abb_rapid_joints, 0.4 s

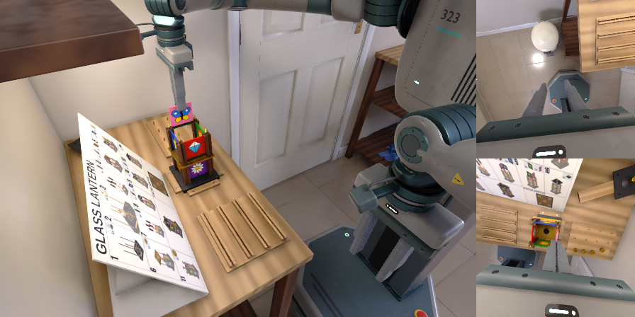R joints 79 64 -74 108 87 -97 38, 560 -410 231, 1 0 -100, 7 -100 0, 2. L joints 87 38 -95 137 84 -88 103, 407 140 178, 0 0 -100, 6 -100 0, 46. Torso joints 762. Base. Camera 719 265 630, -33 -67 -66, -90 45 -1
T_ROB_R: MoveAbsJ [79.4,64.1,-73.5,107.5,87.0,-97.1,38.4], vmax, fine, tool0;
T_ROB_R: g_MoveTo 1.7;
T_ROB_L: MoveAbsJ [87.2,37.9,-94.6,137.4,83.7,-87.6,103.4], vmax, fine, tool0;
T_ROB_L: g_MoveTo 45.5;
Set_torso [762.2];
Set_base [0.0,0.0,0.0];

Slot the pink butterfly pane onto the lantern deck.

T_ROB_R: MoveAbsJ [78.0,63.7,-73.8,106.6,86.3,-96.1,37.8], vmax, fine, tool0;
T_ROB_R: g_MoveTo 0.0;
T_ROB_L: MoveAbsJ [88.0,37.9,-94.0,137.6,85.0,-87.9,103.5], vmax, fine, tool0;
Set_torso [754.3];
